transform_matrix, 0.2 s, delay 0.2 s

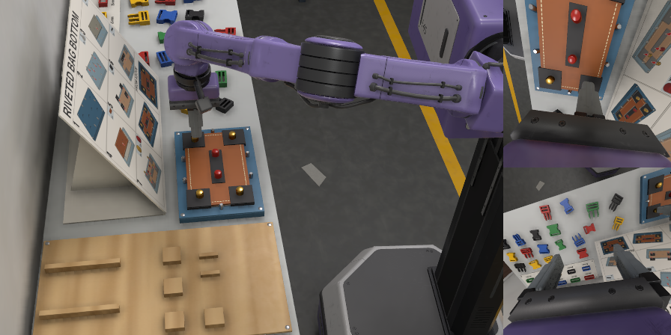R 598 -267 1103, 0 0 -100, 0 100 0, 94. L 571 -1 911, 0 0 -100, 100 7 0, 0. Base. Camera 510 1043 1848, -3 -70 -71, -100 4 1
right matrix: -1.000 0.000 -0.001 0.598 0.000 1.000 0.001 -0.267 0.001 0.001 -1.000 1.103; gripper: 0.094
left matrix: -0.070 0.998 -0.004 0.571 0.998 0.070 0.003 -0.001 0.003 -0.004 -1.000 0.911; gripper: 0.000
base: 0.000 0.000 0.000

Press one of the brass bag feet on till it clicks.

right matrix: -1.000 0.000 -0.001 0.598 0.000 1.000 0.000 -0.266 0.001 0.000 -1.000 1.104
left matrix: -0.072 0.997 0.000 0.575 0.997 0.072 0.000 -0.005 0.000 0.000 -1.000 0.905
